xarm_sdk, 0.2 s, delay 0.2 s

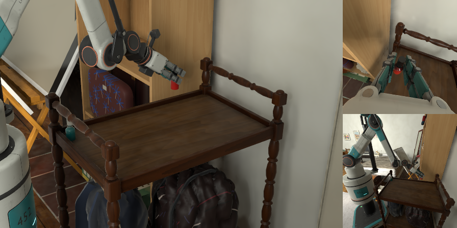R 378 652 818, 49 65 -59, 80 -60 0, 26. Camera 637 -890 1420, -15 89 -43, 98 18 1
arm.set_servo_cartesian([378.1, 652.0, 818.3, 179.7, -54.0, 53.3])
arm.set_gripper_position(186)

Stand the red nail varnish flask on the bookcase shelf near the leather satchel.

arm.set_servo_cartesian([370.9, 652.5, 818.9, 180.6, -54.2, 53.1])
arm.set_gripper_position(0)
